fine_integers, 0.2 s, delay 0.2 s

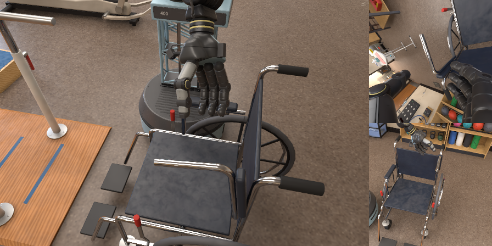R 852 220 1033, 66 12 -74, -70 46 -55, 95, tips 0 -62 176, 30 56 178, 0 56 178, -30 56 178. Camera 1340 286 1523, -65 -14 -74, -21 98 0
85204,21999,103270,-13109,20554,-3563,9493,0,-6184,17630,3035,5637,17800,0,5639,17800,-3034,5640,17800

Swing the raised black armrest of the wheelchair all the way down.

89612,25179,99220,-16433,18473,-6151,9419,0,-5977,17618,3034,5764,17797,0,5766,17797,-3034,5767,17796
